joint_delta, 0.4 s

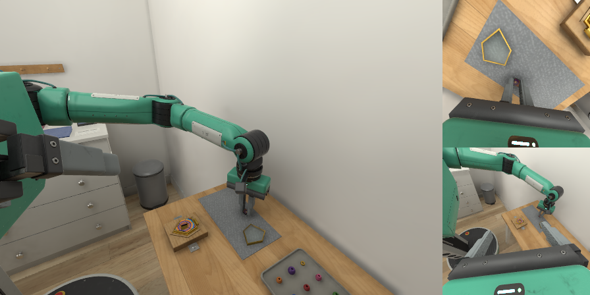R joints 35 62 14 138 -60 86 -21, 362 -249 336, 29 76 -58, 95 -15 27, 110. L joints 82 8 -87 69 -98 89 -74, 668 -26 23, 0 0 -100, -71 70 0, 14. Torso joints 543. Camera 484 -444 453, 22 87 -45, 97 -25 0

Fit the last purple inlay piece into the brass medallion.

L512516516565504528774497
